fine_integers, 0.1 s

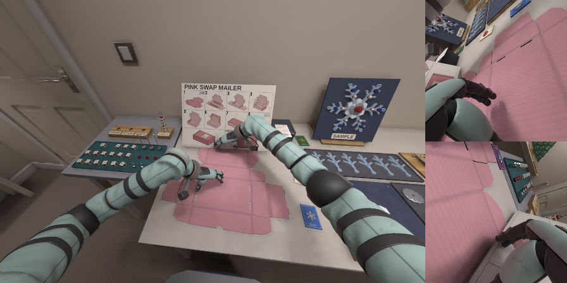R 652 0 31, 34 3 -94, -9 100 0, 81, tips 13 -11 103, 18 88 105, 3 90 105. L 444 58 31, 2 0 -100, -47 88 0, 81, tips 13 10 103, 18 -89 104, 3 -89 105. Base. Camera 181 10 534, 70 8 -71, 10 -99 -2
65214,23,3108,-1283,27917,244,8060,1314,-1060,10320,1784,8778,10470,322,8979,10513,44362,5824,3139,-7500,30336,8,8060,1328,1030,10335,1824,-8905,10387,348,-8920,10496,0,0,0

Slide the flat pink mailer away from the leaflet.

65225,21,3044,-1269,27922,231,8060,1289,-1110,10344,1798,8944,10383,360,8956,10558,45541,6981,3169,-9843,29674,106,8060,1305,1029,10357,1827,-8912,10386,306,-8935,10481,18,-12,4
